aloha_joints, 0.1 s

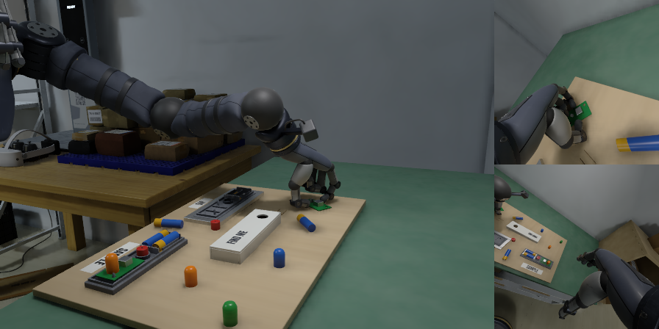R joints 113 32 -79 120 -99 99 -94, 446 -63 297, 0 0 -100, 100 0 0, 96, tips 15 -12 123, 21 106 124, 4 106 125, -13 107 122, -28 104 102. L joints 55 28 -41 64 12 -95 79, 676 374 10, -1 0 -100, -41 -91 0, 15, tips 17 -26 106, 18 -68 108, 6 -44 66, -10 -40 59, -21 -40 53. Torso joints 669. Camera 999 -323 286, -55 80 -24, 83 56 -3
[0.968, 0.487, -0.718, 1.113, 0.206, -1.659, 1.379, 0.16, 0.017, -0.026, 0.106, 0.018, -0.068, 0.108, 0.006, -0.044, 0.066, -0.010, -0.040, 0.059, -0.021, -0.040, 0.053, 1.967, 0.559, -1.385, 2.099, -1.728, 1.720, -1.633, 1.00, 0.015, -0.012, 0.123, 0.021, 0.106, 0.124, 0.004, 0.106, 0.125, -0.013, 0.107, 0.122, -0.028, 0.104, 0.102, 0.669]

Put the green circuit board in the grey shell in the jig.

[0.981, 0.517, -0.704, 1.186, 0.232, -1.689, 1.316, 0.01, 0.017, -0.031, 0.104, 0.018, -0.063, 0.106, 0.006, -0.044, 0.063, -0.010, -0.040, 0.058, -0.021, -0.040, 0.052, 1.968, 0.559, -1.384, 2.100, -1.727, 1.721, -1.631, 1.00, 0.015, -0.012, 0.123, 0.021, 0.106, 0.124, 0.004, 0.106, 0.125, -0.013, 0.107, 0.122, -0.028, 0.104, 0.102, 0.669]
